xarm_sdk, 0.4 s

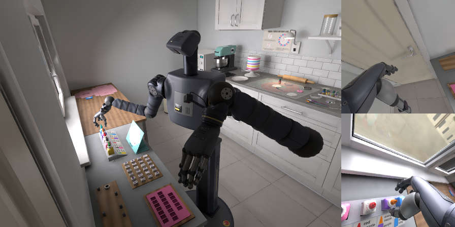R 246 -733 169, 0 -1 -100, 59 -81 0, 47, tips 15 15 125, 24 77 126, 7 78 125, -10 40 66, -21 39 60. L 465 324 474, 0 0 -100, -100 0 0, 96, tips 15 12 123, 21 -106 124, 4 -106 125, -13 -107 122, -28 -104 102. Base. Camera 809 578 860, -64 -63 -44, -67 74 -7
right.set_servo_cartesian([246.3, -733.2, 169.1, 179.8, 0.3, 36.1])
right.set_gripper_position(417)
right.move_thumb(15.0, 15.5, 124.7)
right.move_index(24.1, 77.5, 125.7)
right.move_middle(6.7, 77.6, 125.1)
right.move_ring(-9.8, 40.1, 65.9)
right.move_little(-21.2, 38.8, 59.8)
left.set_servo_cartesian([464.8, 323.9, 474.4, 180.0, 0.0, -90.0])
left.set_gripper_position(850)
left.move_thumb(15.1, 12.0, 123.1)
left.move_index(21.1, -105.7, 124.2)
left.move_middle(4.0, -106.2, 125.3)
left.move_ring(-12.5, -106.9, 121.5)
left.move_little(-28.1, -104.4, 102.2)
base.move(0.0, 0.0, 0.0)

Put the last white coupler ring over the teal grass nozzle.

right.set_servo_cartesian([293.5, -650.1, 170.7, 179.9, 0.0, 52.8])
right.set_gripper_position(416)
right.move_thumb(14.7, 15.4, 124.3)
right.move_index(24.1, 77.4, 125.7)
right.move_middle(6.7, 77.0, 125.1)
right.move_ring(-9.9, 40.1, 65.6)
right.move_little(-21.3, 39.3, 59.4)
left.set_servo_cartesian([465.5, 324.1, 474.1, 180.0, 0.0, -90.0])
base.move(0.0, -0.1, 0.0)
